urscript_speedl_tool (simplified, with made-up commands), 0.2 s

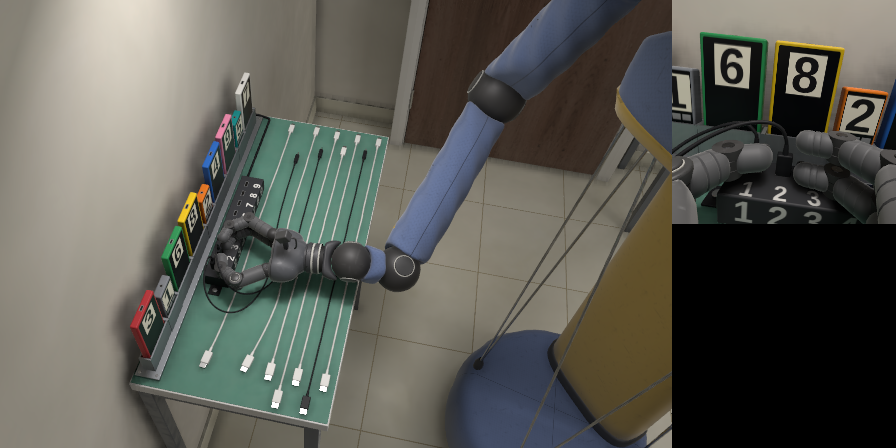R -188 1031 721, -99 8 14, 14 -5 99, 19, tips 0 -22 158, 15 20 160, -15 20 160. Base. Camera 1889, 3 79 61, 100 -4 0

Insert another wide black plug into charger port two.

speedl(in_tool([0.008, -0.003, -0.046, 0.00, 0.00, 0.00]), a=5)
rq_move(220)
set_thumb([0.000, 0.005, 0.003])
set_index([0.000, 0.000, 0.000])
set_middle([0.000, 0.000, 0.000])
set_base([0.000, 0.000, 0.00])
